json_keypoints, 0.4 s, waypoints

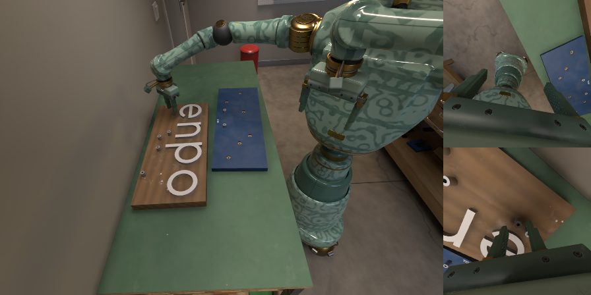R 383 -683 81, 2 2 -100, 0 -100 -2, 35. L 349 -16 333, 0 0 -100, 0 -100 0, 110. Base. Camera 842 97 698, -48 -49 -73, -66 75 -6
{"right": {"points": [380.8, -685.7, 200.8, 383.0, -655.7, 81.4, 382.8, -710.8, 80.3]}, "left": {"points": [348.7, -16.5, 453.2, 348.7, -81.5, 333.2, 348.7, 48.5, 333.2]}, "base": [0.0, 0.0, 0.000]}

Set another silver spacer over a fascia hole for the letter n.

{"right": {"points": [380.5, -686.5, 176.0, 383.1, -657.5, 56.4, 382.5, -712.6, 55.7]}, "left": {"points": [348.1, -16.5, 453.3, 348.1, -81.5, 333.3, 348.0, 48.5, 333.3]}}
